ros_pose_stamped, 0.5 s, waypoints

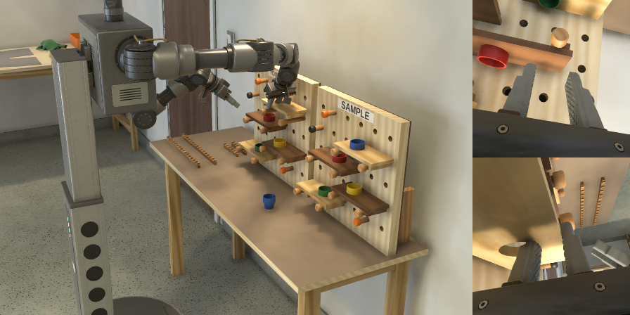R 650 18 362, -1 59 -81, -100 -6 -2, 23. L 563 201 327, 71 4 -70, -5 100 0, 34. Base. Camera -371 -2042 1076, 36 85 -38, 92 -39 -1
right_pose: {position: {x: 0.6501, y: 0.0180, z: 0.3615}, orientation: {x: -0.693, y: 0.650, z: 0.218, w: 0.221}}
right_gripper: {position: 0.0228}
left_pose: {position: {x: 0.5628, y: 0.2013, z: 0.3270}, orientation: {x: -0.025, y: 0.922, z: 0.012, w: 0.387}}
left_gripper: {position: 0.0339}
base: {forward: 0.0000, left: 0.0000, turn_left: 0.000}

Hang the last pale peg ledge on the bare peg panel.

right_pose: {position: {x: 0.6531, y: 0.0171, z: 0.3600}, orientation: {x: -0.693, y: 0.651, z: 0.215, w: 0.222}}
right_gripper: {position: 0.0000}
left_pose: {position: {x: 0.5626, y: 0.2010, z: 0.3270}, orientation: {x: -0.026, y: 0.921, z: 0.012, w: 0.388}}
base: {forward: -0.0002, left: 0.0000, turn_left: 0.000}
